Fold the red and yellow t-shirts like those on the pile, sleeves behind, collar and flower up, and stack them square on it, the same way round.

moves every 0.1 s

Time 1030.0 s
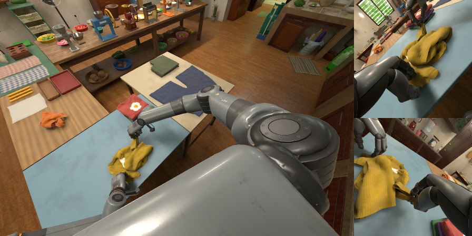C556 R435677335493600498406493467000t516550619i525559625m506553623r487551621e534582330 L428689270498600503555503417035t516479623i526427625m506427625r485427621e384581218

L500511501
L500508501
L500506500
L500505499
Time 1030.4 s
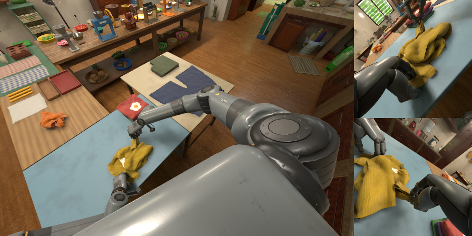C556 R435677335493600498406493467000t516550619i525559625m506553623r487551621e533582330 L428692270498600503555503417035t516479623i526427625m506427625r485427621e385583218

L500504499
hold
L500502499e500500504
Lt500499500i500501500r500502500
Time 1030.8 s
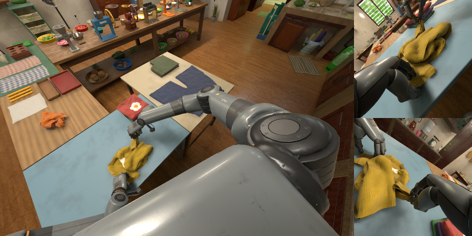C556 R435677335493600498406493467000t516550619i525559625m506553623r487551621e533582330 L428692270498600504555504417036t516479623i526427625m506427625r485427621e386584219

Lt501495500i500504500m500501500r501506500
L500502500t500499500i500502500r500501500
Lt501494499i500505499m500502499r500505500
Lt500500501i500503500m500502500r500500501
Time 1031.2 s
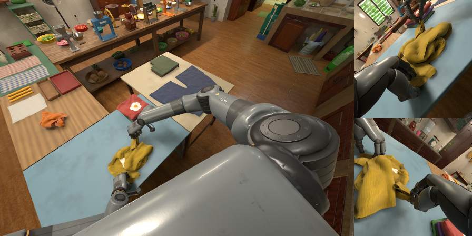C556 R435677335493600498406493467000t516550619i525559625m506553623r487551621e533582330 L428692270498600504555504417030t517475623i526429625m506429624r485431621e386584220

L500502500t500495499i500505499r500504500
Lt501487497i499509498m500504499
Lt502475492i499515496m500508498r500504500
Lt502477492i499514496m500508498
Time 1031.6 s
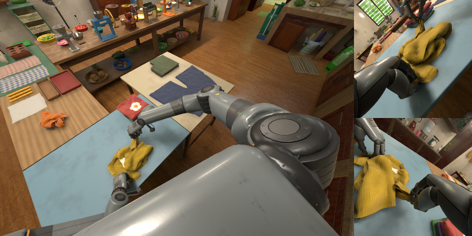C556 R435677335493600498406493467000t516550619i525559625m506553623r487551621e533582330 L428693270498600503555504417004t518458619i525440622m506435623r486435621e386584220

Lt501486495i499509498r500503500
Lt501497500i500504500m500503500r500504500
L499500500t501501501i500503500m500501500r500504500
Lt500503502i500502500m500501501r500504500
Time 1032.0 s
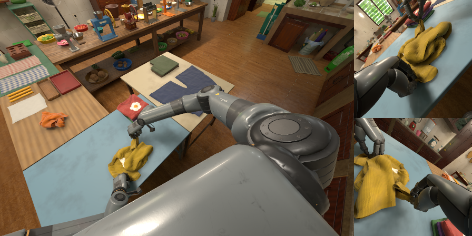C556 R435677335493600498406493467000t516550619i525559625m506553623r487551621e533582330 L428693270498600503555503417000t518456619i525441623m506439623r486439621e385583220

L499501501i500502500r500504500
Lt500503502i500501500
Lt501496500i500504500m500502500
L499501500t501493498i500505499m500503500r500501500
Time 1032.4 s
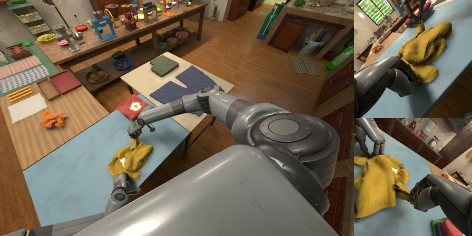C556 R435677335493600498406493467000t516550619i525559625m506553623r487551621e533582330 L428693271498600503555504417000t518458621i524443623m506440623r486442621e386583220

Lt502486494i499509497m500505499r500502500
L499501500t502484493i499511496m500506498r500503500
L499501501t503479490i499514495m500506498
Li499515494m500506497
